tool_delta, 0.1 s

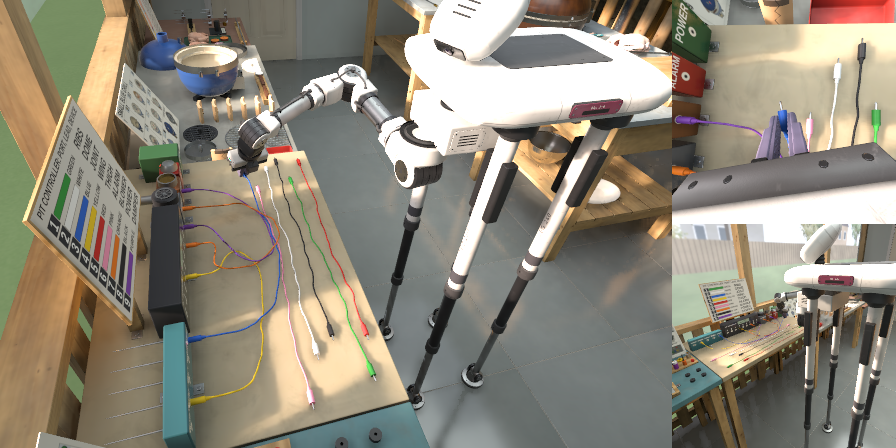R -251 799 1116, -27 87 42, 84 0 54, 11. Base. Camera 882, 4 67 74, 100 -5 0

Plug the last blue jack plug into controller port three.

R475470470509500484489
